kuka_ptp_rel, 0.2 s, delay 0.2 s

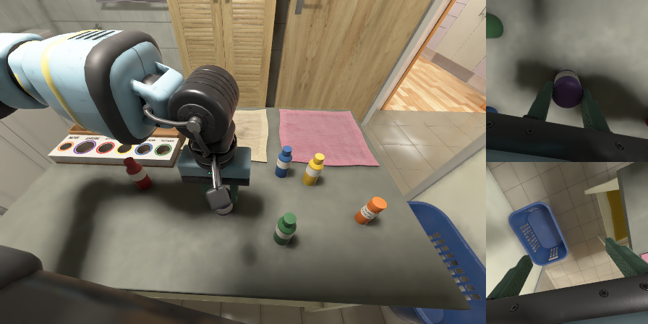R joints 28 113 22 95 114 -102 13, 420 -514 216, 0 0 -100, 0 100 0, 110. L joints 138 32 -97 122 -79 84 -83, 406 97 48, -1 0 -100, -14 99 0, 40. Torso joints 298. Base. Head 11 49. Camera 224 15 376, 65 13 -75, 20 -98 0

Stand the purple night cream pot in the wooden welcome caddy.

R: PTP_REL {A1 0.02, A2 0.21, A3 0.15, A4 -0.15, A5 0.17, A6 -0.11, A7 -0.02}
L: PTP_REL {A1 3.67, A2 1.02, A3 1.99, A4 -1.05, A5 4.66, A6 2.37, A7 -1.80}
L: GRIP(31.6)
SET_torso({t1 -1.7})
